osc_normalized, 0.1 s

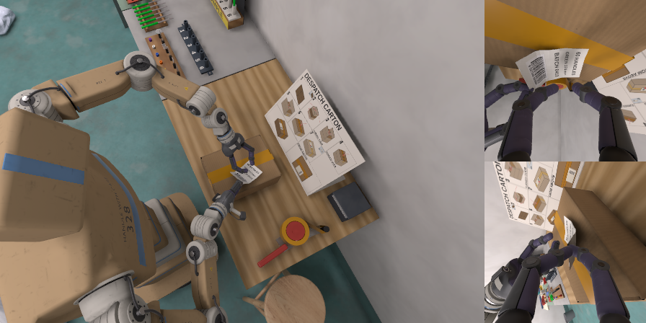R 447 -71 164, 79 39 -48, -43 -22 -88, 0, tips 0 4 140, 0 10 148. L 504 -28 163, 22 -63 -74, 94 33 0, 21, tips 0 19 146, 0 -18 146. Base. Camera 274 -295 1133, 21 28 -94, 86 -51 4

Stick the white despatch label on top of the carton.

[-0.002, -0.003, -0.003, 0.000, 0.000, 0.000, 0.99, 0.000, 0.000, 0.000, 0.000, 0.000, 0.000, 0.021, 0.006, -0.039, 0.001, 0.004, 0.040, 0.73, 0.000, -0.021, 0.002, 0.000, 0.011, 0.001, 0.000, 0.000, 0.000]
